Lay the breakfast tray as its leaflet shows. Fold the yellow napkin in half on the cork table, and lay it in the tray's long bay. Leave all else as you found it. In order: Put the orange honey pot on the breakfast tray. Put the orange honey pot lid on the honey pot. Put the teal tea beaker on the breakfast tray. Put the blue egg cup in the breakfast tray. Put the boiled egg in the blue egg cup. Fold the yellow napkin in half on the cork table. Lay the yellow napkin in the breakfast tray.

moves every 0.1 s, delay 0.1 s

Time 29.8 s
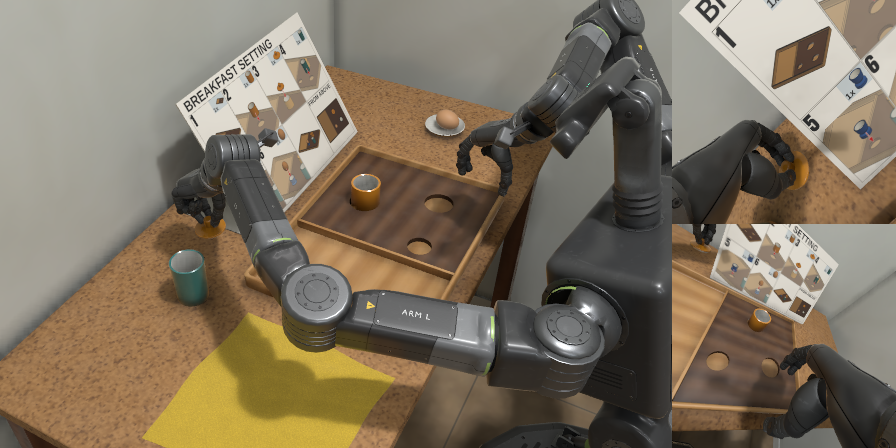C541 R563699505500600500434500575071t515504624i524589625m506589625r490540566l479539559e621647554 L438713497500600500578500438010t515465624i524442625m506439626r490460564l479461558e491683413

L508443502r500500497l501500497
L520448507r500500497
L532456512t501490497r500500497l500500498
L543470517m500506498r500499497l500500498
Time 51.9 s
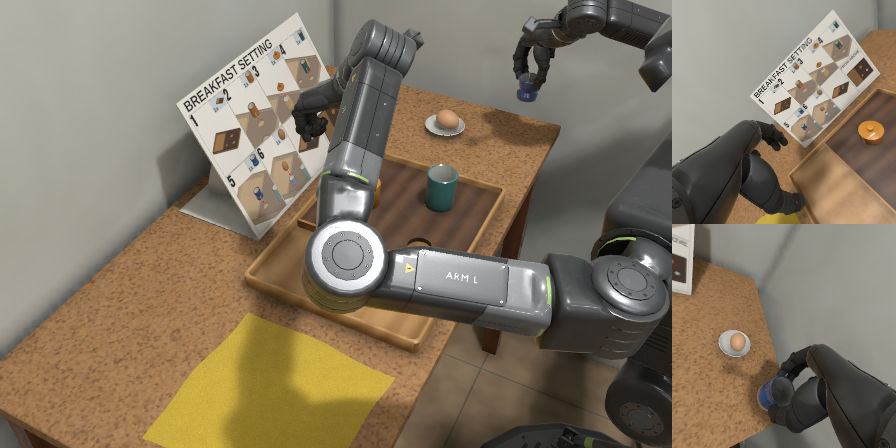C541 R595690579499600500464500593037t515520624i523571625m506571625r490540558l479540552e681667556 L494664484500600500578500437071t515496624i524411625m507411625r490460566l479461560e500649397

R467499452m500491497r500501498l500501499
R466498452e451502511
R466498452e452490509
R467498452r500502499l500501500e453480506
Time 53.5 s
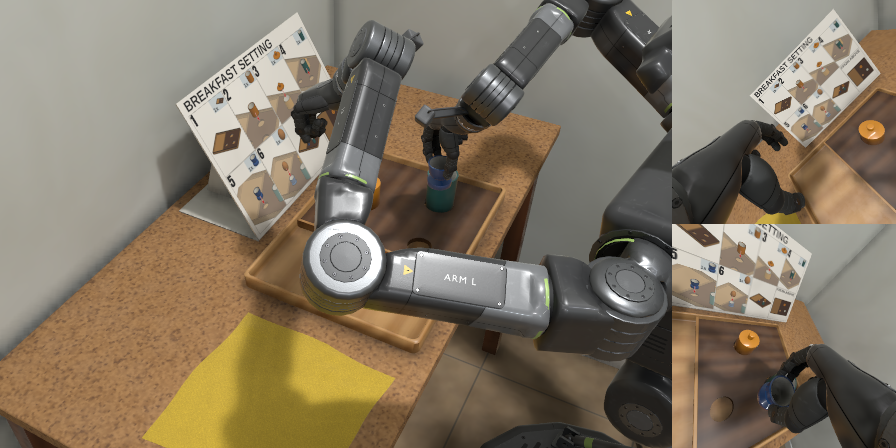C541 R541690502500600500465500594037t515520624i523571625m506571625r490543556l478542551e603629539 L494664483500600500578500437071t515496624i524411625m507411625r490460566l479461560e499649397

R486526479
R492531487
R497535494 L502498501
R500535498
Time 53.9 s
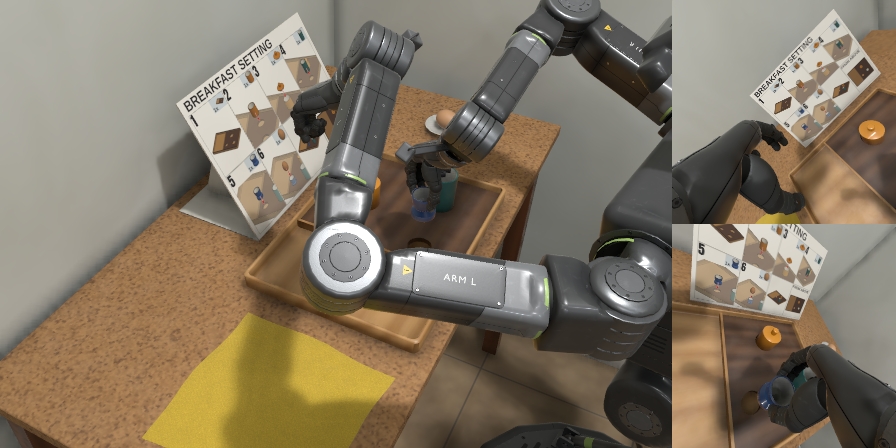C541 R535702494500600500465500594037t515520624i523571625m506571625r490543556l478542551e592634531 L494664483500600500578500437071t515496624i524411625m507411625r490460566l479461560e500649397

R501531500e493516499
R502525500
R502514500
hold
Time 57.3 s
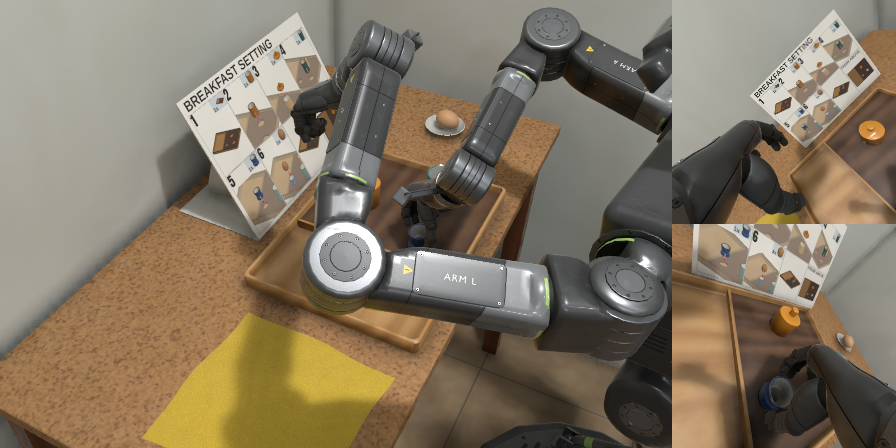C541 R535721494500600500464500593058t515510625i524583625m506583626r490540566l479538559e588646531 L494664483500600500578500437071t515496624i524411625m507411625r490460566l479461560e500649397

R501470500502490497500e507479501
R502461505503487496500e513473505
R504463510504484495500m501500500e518473508
R505471518504483495500t500505500i500498500m500497500r500500499l500500499e521480513
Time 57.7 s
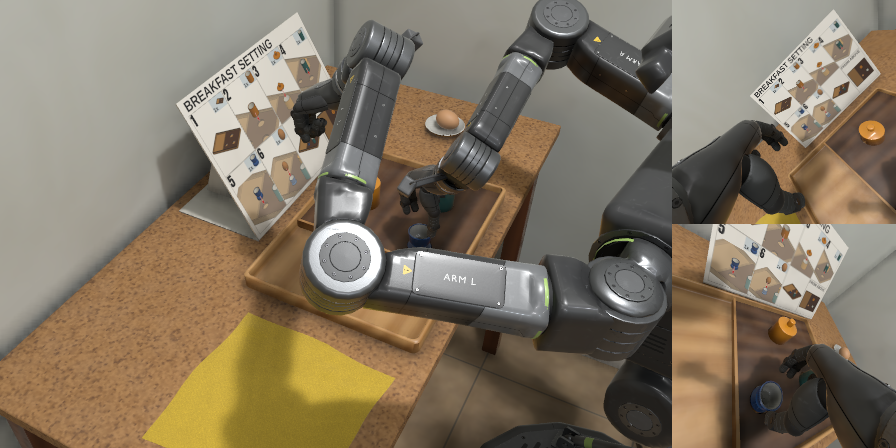C541 R535712495503600503454499589058t515510625i524583625m506583626r490541566l479539560e590639531 L494664483500600500578500437071t515496624i524411625m507411625r490460566l479461560e499649397

R507481524505482495500t500501500i500499500m500499500r499500500l500499500
R508490530506482496500
R509494533506482496500l500500501
R510497534506483496500
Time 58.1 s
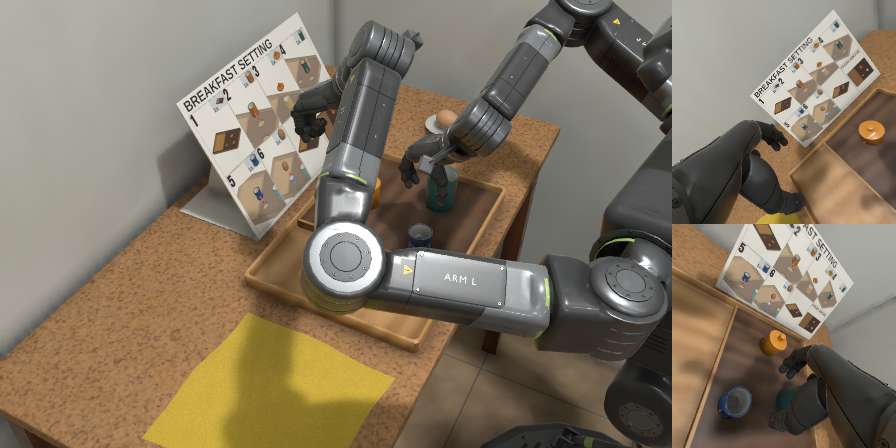C541 R537703504508599511433497574055t515512625i523582625m506582626r490540566l479539560e600633538 L494664483500600500578500437071t515496624i524411625m507411625r490460566l479461560e500649397

R511498534506483496500r501500500
R511499535506482497500e534498520
R510499535506482497500
R510499536506482496500
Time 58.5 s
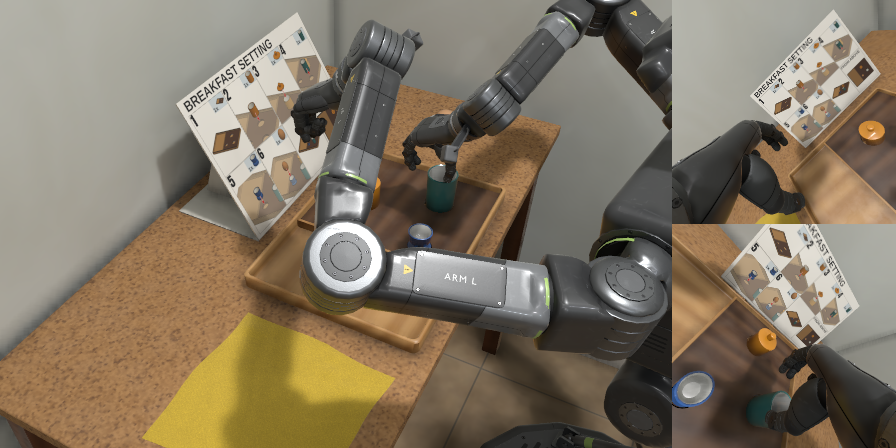C541 R541702519510597522417496555056t515512625i523582625m506582626r490540566l478539560e613632547 L494664483500600500578500437071t515496624i524411625m507411625r490460566l479461560e500649397

R511500535506483496500
R511500535506483497500
R511500535507482498500
R510499535507482498500e536505511
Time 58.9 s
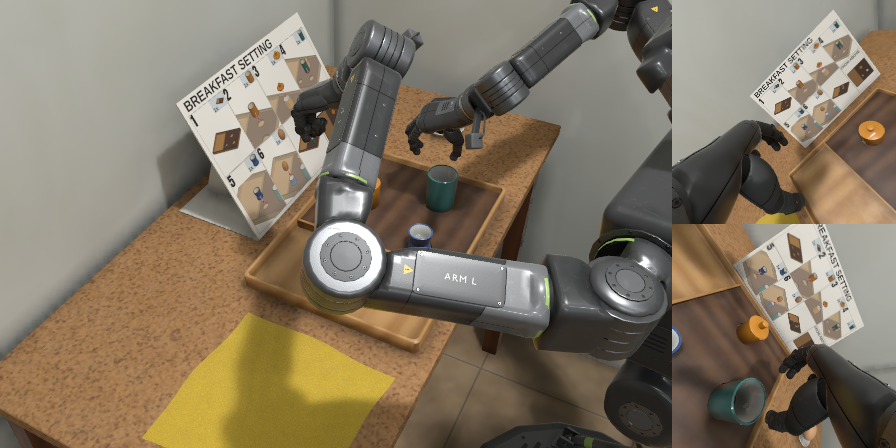C541 R545703534508594532405497532056t515512625i523582625m506582626r490540566l478539560e627634554 L494664483500600500578500437071t515496624i524411625m507411625r490460566l479461560e499649397

R511499535507482499500e536503508
R511499535507482500500e536506507
R511499536507482500500
R511500535507483500500
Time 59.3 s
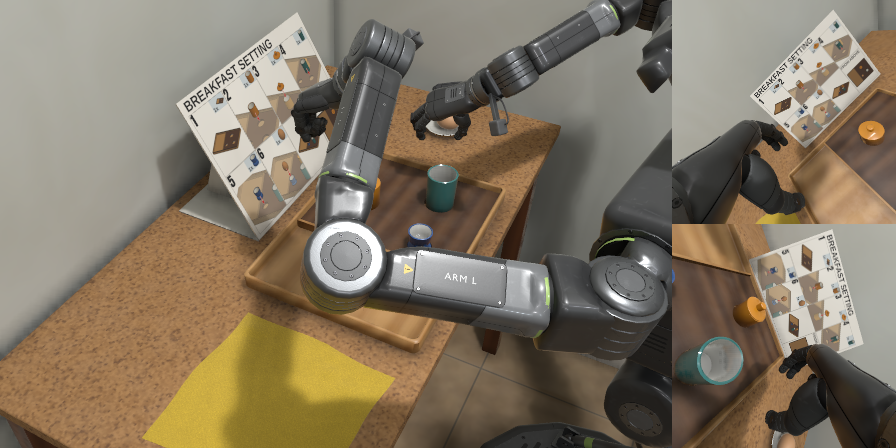C541 R548703549500591542400497507056t515512625i523582625m506582626r490540566l478539560e642636558 L494664483500600500578500437071t515496624i524411625m507411625r490460566l479461560e500649397

R511500535507483501500
R512500535507482502500e534516503
R512499535506482502500e532518502
R512500535506482502500e528519501
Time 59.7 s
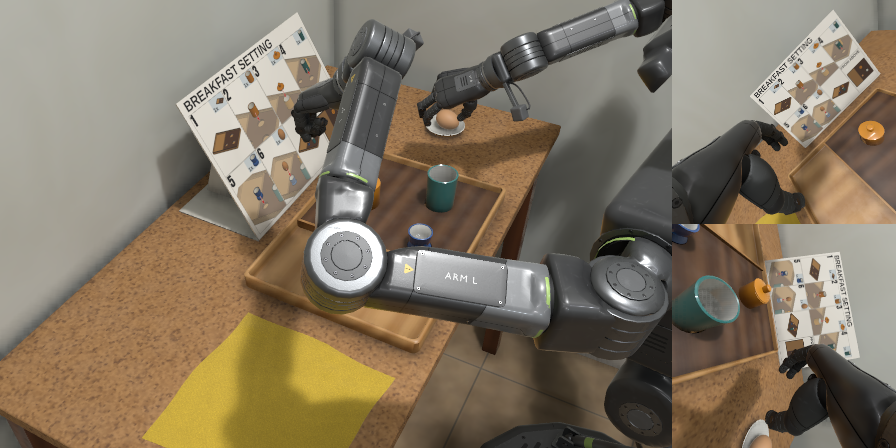C541 R552703564487586550402496482056t515512625i523582625m506582626r490540566l478539560e656641559 L494664483500600500578500437071t515496624i524411625m507411625r490460566l479461560e500649397

R511499535507482503500e522516500
R511500534507482503500
R510500534507483502500
R510502533507483502500e510521501 Le500500500
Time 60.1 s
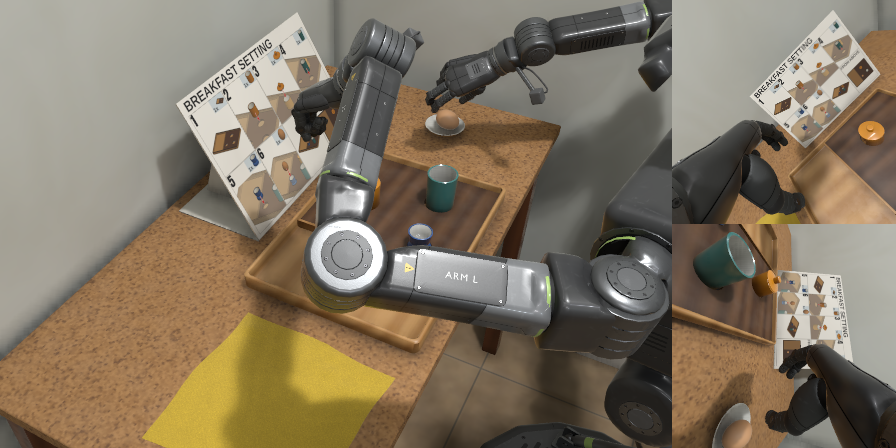C541 R556703579472581552410495457056t515512625i523582625m506582626r490540566l478539560e666647559 L494663484500600500578500437071t515496624i524411625m507411625r490460566l479461560e500649397

R509502532508483503500
R510506530507482503500
R509508527507481503500
R507516520506482504500
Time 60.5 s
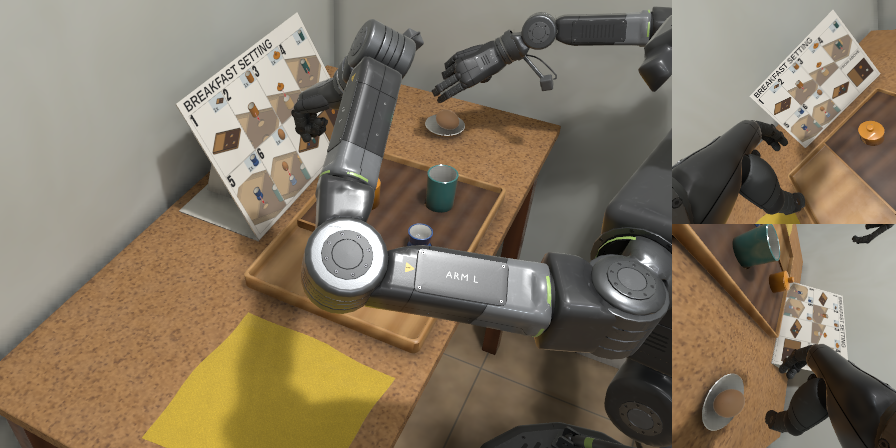C541 R559704592457575551422498437056t515512625i523582625m506582626r490540566l478539560e669656560 L494664484500600500578500437071t515496624i524411625m507411625r490460566l479461560e500649397

R504522512506483504500
R502524505505486504500
R501520501504490503500
R501512498502494502500
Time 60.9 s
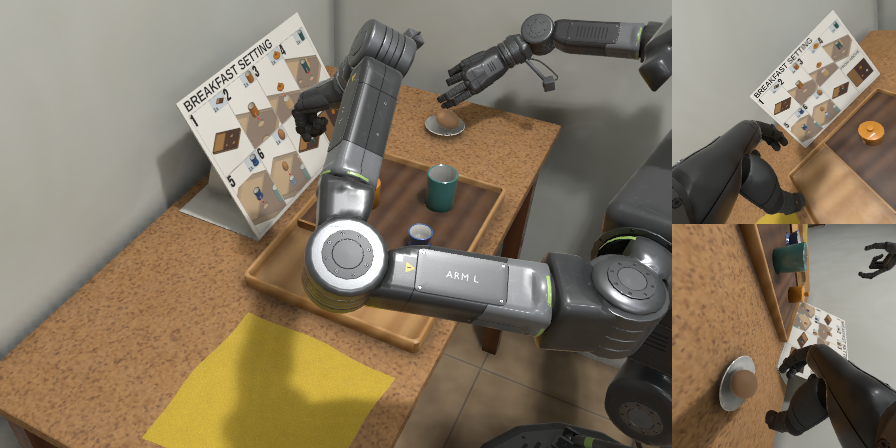C541 R561713599442569544439499421056t515512625i523582625m506582626r490540566l478539560e667664560 L494664484500600500578500437071t515496624i524411625m507411625r490460566l479461560e500649397

hold
hold
hold
R500499499
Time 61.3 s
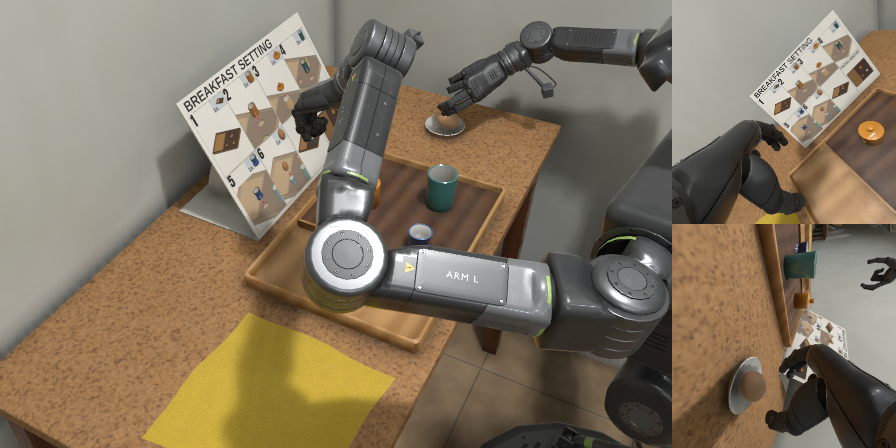C541 R561716599438567542443499418056t515512625i523582625m506582626r490540566l478539560e667667560 L494664484500600500578500437071t515496624i524411625m507411625r490460566l479461560e500649397

hold
R500502499
R500508501500499500500
R499514502
R499517501
R499516499t500504500i500496500m500495500
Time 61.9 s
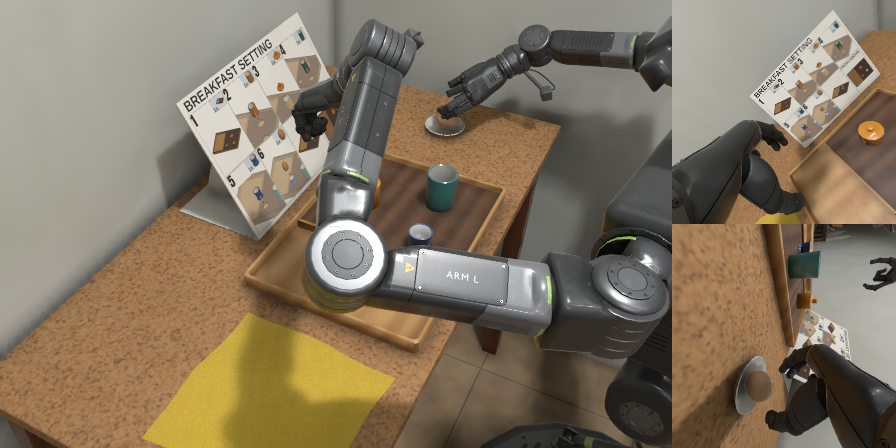C541 R561719599438567541444499417056t515512625i523582625m506582626r490540566l478539560e665668561 L494664484500600500578500437071t515496624i524411625m507411625r490460566l479461560e500649397

R500514498i500495500
R501511498t500505500i500495500m500494500
R501506499t500504500i500495500m500494500
Rt500504500i500495500m500494500
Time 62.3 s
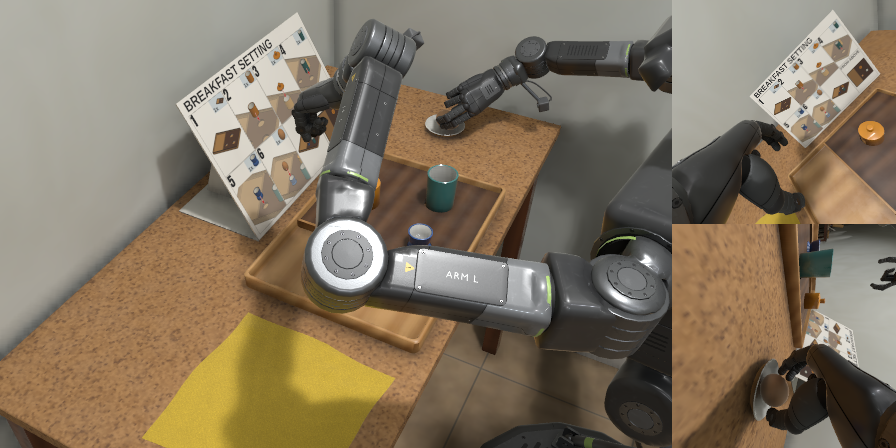C541 R561726599438567541444499417047t515515625i523578626m506577626r491540566l478539560e664672560 L494664484500600500578500437071t515496624i524411625m507411625r490460566l479461560e500649397

Rt500504500i500495500m500494500
Rt500505500i500495500m500494500
Rt500502499i500499499m500499499
Rt500508498i500497499m500497498r500500499l501500499
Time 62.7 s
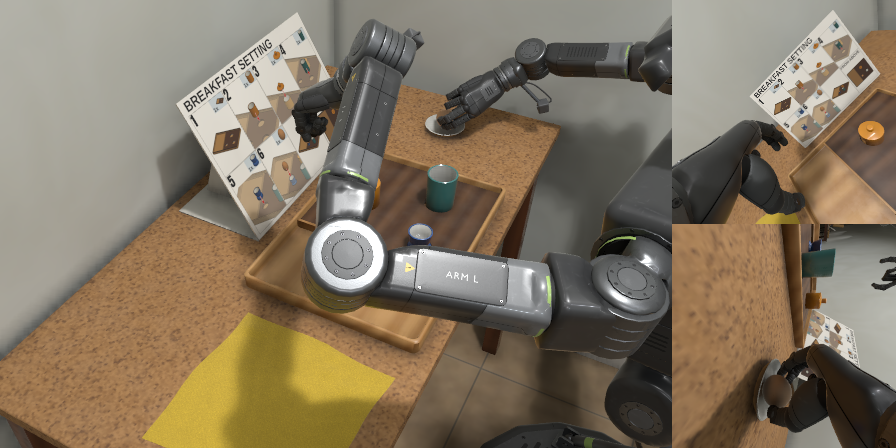C541 R561726599438567541444499417038t515518625i524572626m506570626r490540566l478539560e664672560 L494664484500600500578500437071t515496624i524411625m507411625r490460566l479461560e500649397

Rt501514497i500495499m500495498r500500497l501500497
R500493499500500499500t501515497i499493499m500493498e500502500
R500478499498500496500r500500497l501500497e499495501
R499463498495500493500t501514498i499492499m500492498r499500497l501500497e495485503
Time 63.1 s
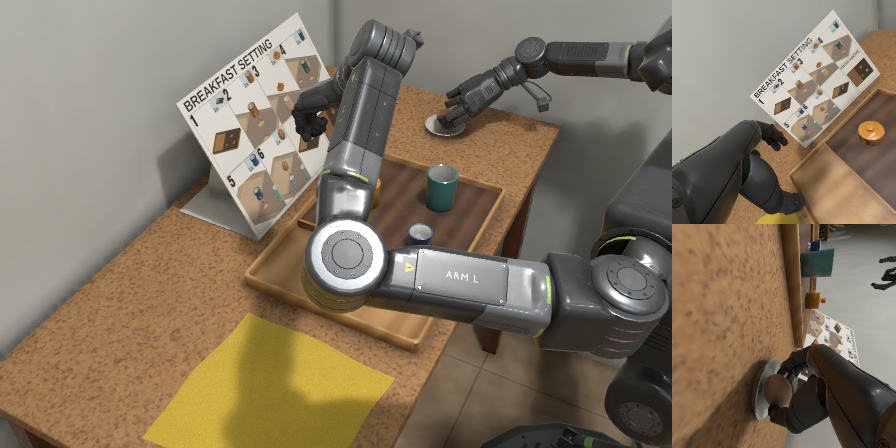C541 R561725599439568541444500417036t516520624i524572625m506570625r491540564l479539557e664672560 L494664484500600500578500437071t515496624i524411625m507411625r490460566l479461560e500649397

R498448498494501491500e489475505
R497445494492501488500m500493498r500500497l500500498e486472503
R495449485490501486500
R492460473489501484500t501515497r500501497l500500498
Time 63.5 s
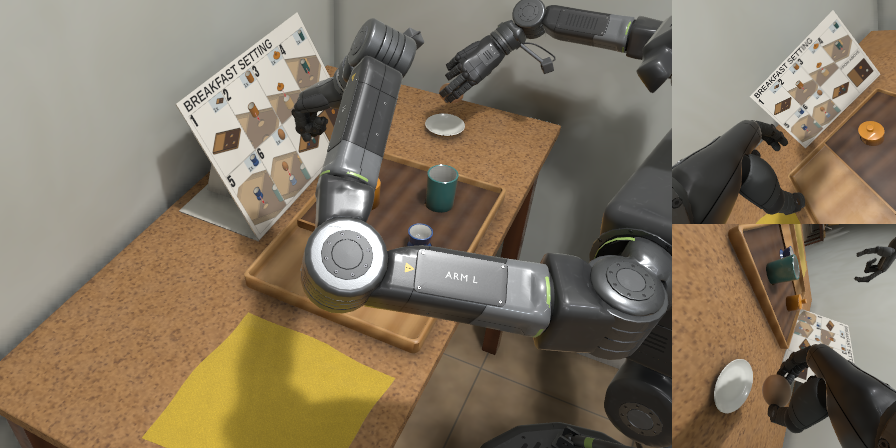C541 R560706598450579534443499418036t516520624i524572626m506570625r490540560l479539554e661664562 L494664484500600500578500437071t515496624i524411625m507411625r490460566l479461560e500649397

R488472463489501484500
R486483456489501484500
R485492451488501484500r500501498l500501499e476484499
R485496448488501484500
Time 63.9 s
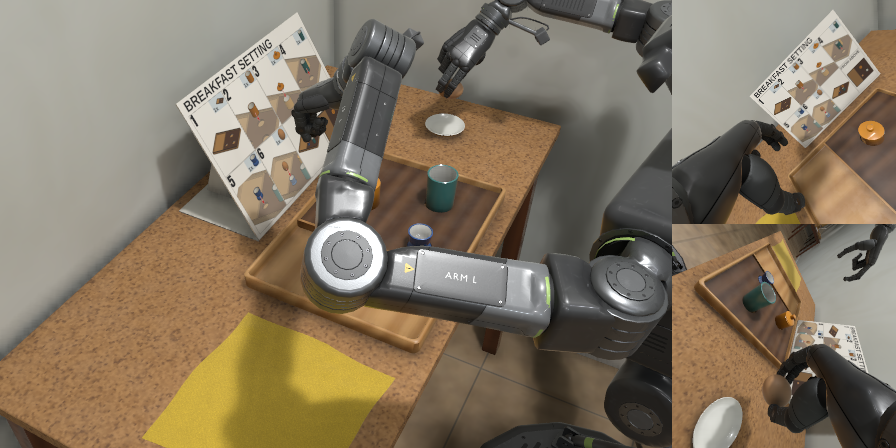C541 R556697582470593521442499419036t516520624i524572626m506570625r490541558l479539553e653656562 L494664484500600500578500437071t515496624i524411625m507411625r490460566l479461560e500649397

R485497447488500484500
R485498447489500484500r499501499l500501499
R484498448489501484500e468491495
R484498447488501484500
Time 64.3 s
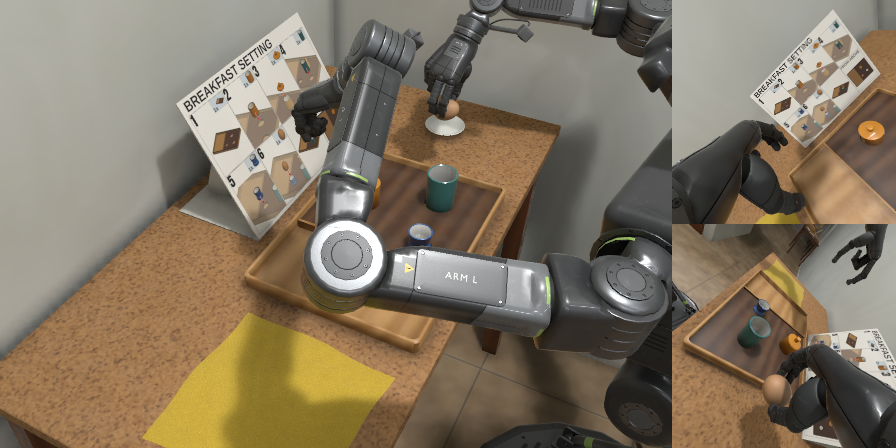C541 R551697561492600505441500419036t516520624i524572626m506570625r490542556l478541551e642651561 L494664484500600500578500437071t515496624i524411625m507411625r490460566l479461560e500649397

R485498449488501484500
R485499449488501485500
R485499448488501485500e464498489
R485500447488501485500
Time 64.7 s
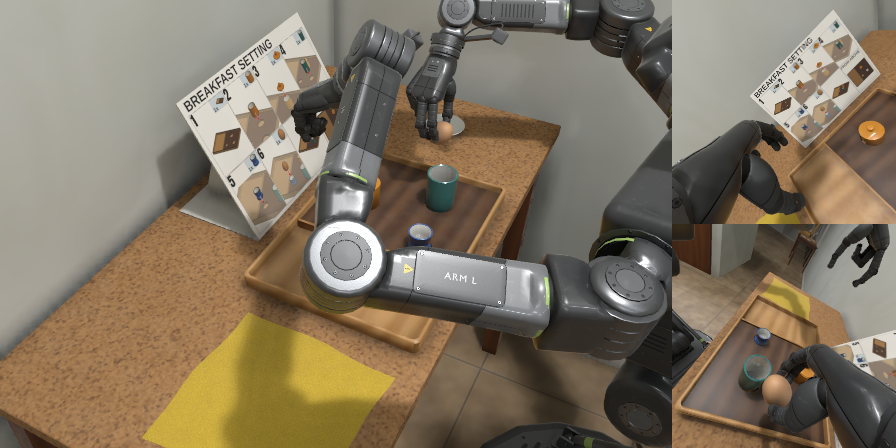C541 R545697539514598488440499420036t516520624i524572626m506570625r490542556l478541551e628649558 L494664483500600500578500437071t515496624i524411625m507411625r490460566l479461560e500649397

R484499448488501485500
R485501448488501485500
R485500449488501485500e464519484
R486502451488501485500e466527483
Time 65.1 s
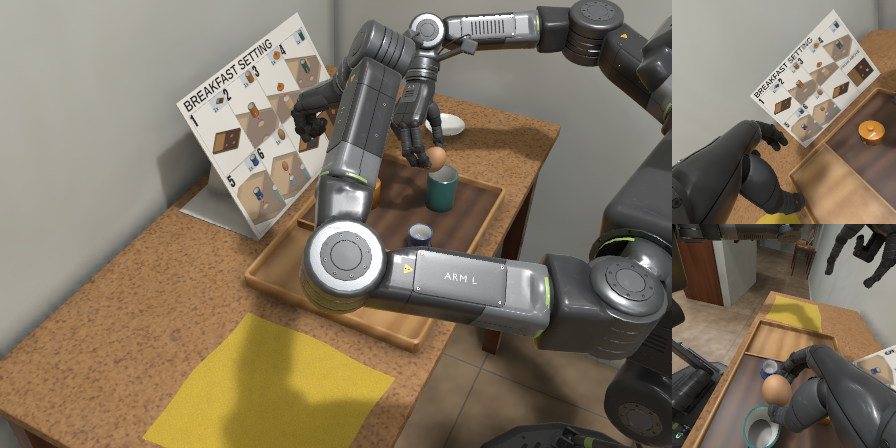C541 R539696517535589472439499421036t515520624i524572626m506570625r490542556l478541551e613651553 L494664483500600500578500437071t515496624i524411625m507411625r490460566l479461560e500649397

R487506453488501485500e469533482
R489511460488501486500e471534481
R492519471489501487500e477536481
R496525482491501488500e482532482
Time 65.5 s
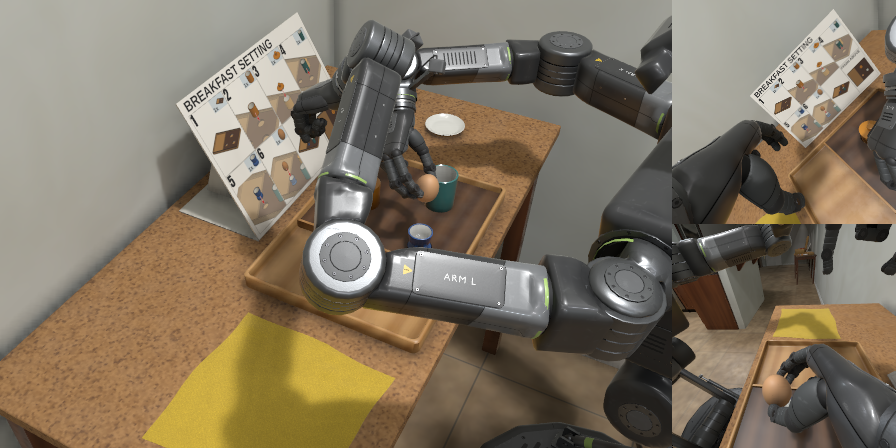C541 R534699499552574458438499422036t515520624i524572626m506570625r490542556l478541551e601663546 L494664483500600500578500437071t515496624i524411625m507411625r490460566l479461560e499649397

R499528492493501491500
R500523498495501494500
R501512501
hold
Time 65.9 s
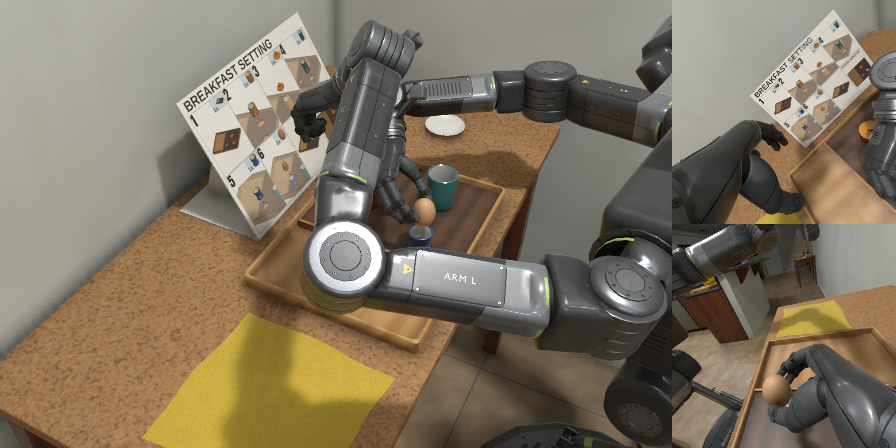C541 R533709495560563451437500423036t515520624i524572626m506570625r490542556l478541551e595674540 L494664483500600500578500437071t515496624i524411625m507411625r490460566l479461560e500649397

hold
hold
R500504500
R498510500
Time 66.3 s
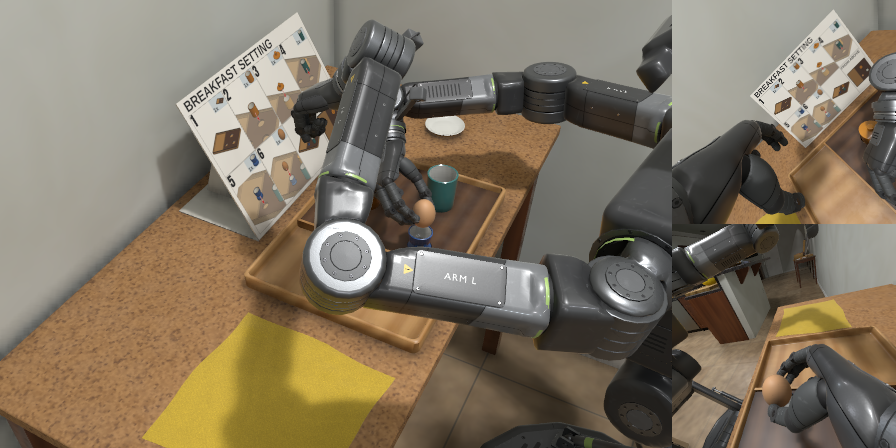C541 R534710495560563451437500423036t515520624i524572626m506570625r490542556l478541551e595675540 L494664483500600500578500437071t515496624i524411625m507411625r490460566l479461560e500649397

R499512500
R500511500
R501511500
R502510499t501511498i499494499m500495499r500501500l500501500
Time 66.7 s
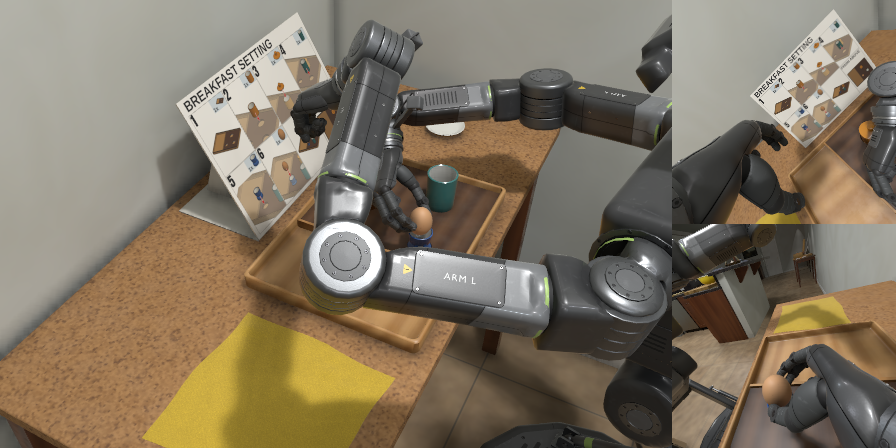C541 R533715496560563451437500423036t515520624i524572626m506570625r490542556l478541551e594677538 L494664483500600500578500437071t515496624i524411625m507411625r490460566l479461560e500649397

R502506500t500504500i500498500m500498500r500501500l500501500
Rt500499500i500501500m500501500r500499500l500499500
R501499500t500499500i500501500r500499500l500499500
Rt500499500i500502500m500502500
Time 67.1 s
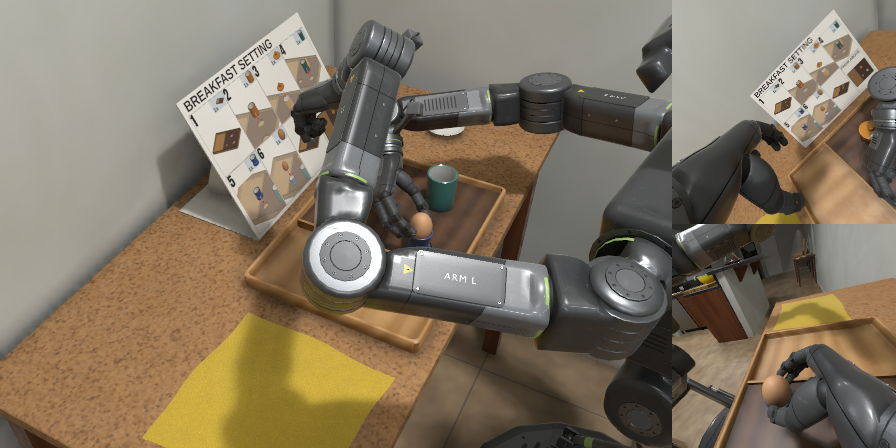C541 R533717496560563451437500423039t515518625i524573626m506571626r490542556l478541551e594679537 L494664483500600500578500437071t515496624i524411625m507411625r490460566l479461560e500649397

Rt500498500i500503500m500503500
Rt500495500i500506500m500507500r500500501l501500501
Rt500493500i500508500m500510500r500498503l501498503
Rt500495500r500499506l501499505
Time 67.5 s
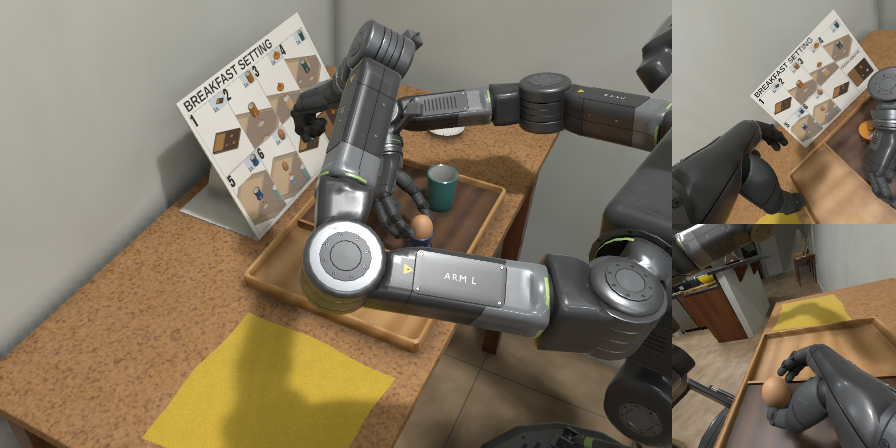C541 R533717495560563451437500423047t515515625i524578626m506576626r490542557l478541552e594679537 L494664483500600500578500437071t515496624i524411625m507411625r490460566l479461560e500649397

Rl501499503
Rr500500503l501500502
Rr500500502l500500502
Rr500500502l500500502
Rr500500502
Rr500500502l501500502
